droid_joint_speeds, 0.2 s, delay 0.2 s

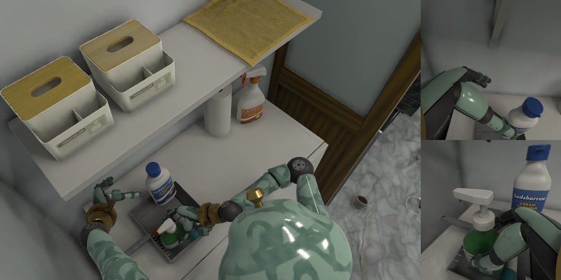R joints 92 35 74 122 32 41 -55, 386 47 84, -8 68 -73, 99 12 0, 61, tips 13 4 105, 18 80 106, 4 76 105. L joints 159 -4 -8 101 77 -30 -16, 500 109 253, 24 -75 -62, -88 -43 18, 81, tips 13 10 103, 18 -89 104, 3 -90 105. Torso joints 619. Camera 61 116 1014, 47 -30 -83, -56 -83 -2

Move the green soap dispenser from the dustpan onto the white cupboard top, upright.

[-0.16, 0.03, 0.15, -0.01, 0.04, 0.06, -0.16, 0.35, 0.000, 0.014, 0.000, -0.001, -0.011, 0.001, 0.000, -0.017, 0.000, -0.01, 0.01, 0.01, 0.01, 0.02, 0.02, -0.04, 0.00, 0.000, 0.000, 0.000, 0.000, 0.000, 0.000, 0.000, 0.000, 0.000, 0.006]
